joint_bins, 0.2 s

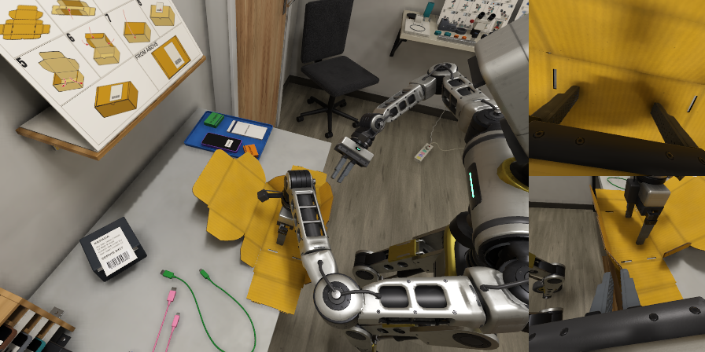R joints 76 75 -100 126 -72 25 -68, 371 -134 81, 26 77 -59, 94 -5 34, 13. L joints 69 20 -78 84 -112 91 -117, 477 58 15, 4 0 -100, 2 -100 0, 110. Torso joints 384. Base. Camera 410 526 770, 20 -63 -75, -94 -35 5

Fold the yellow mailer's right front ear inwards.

128 128 129 127 130 130 126 30 128 128 128 128 128 128 128 255 128 128 128 128
